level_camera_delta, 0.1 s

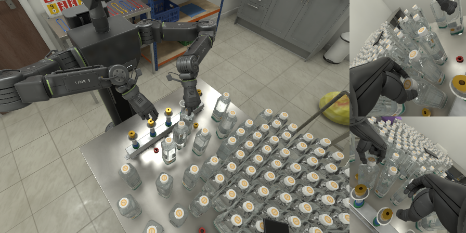R -86 572 407, 9 99 11, 75 0 -66, 36, tips 13 15 105, 20 63 105, 5 63 105, -8 34 56, -18 33 50. L 74 621 465, 0 100 0, -25 0 97, 14, tips 13 -21 104, 13 -59 105, 6 -38 52, -9 -36 47, -18 -35 43. Base. Camera 823, 2 82 57, 100 -3 0

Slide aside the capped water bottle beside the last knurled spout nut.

R500500500500500500501t500500499i500501500m500500500r500500500l500500500 L500501500500500500501t500500500i500498500m500500500r500500500l500500500 B500500500
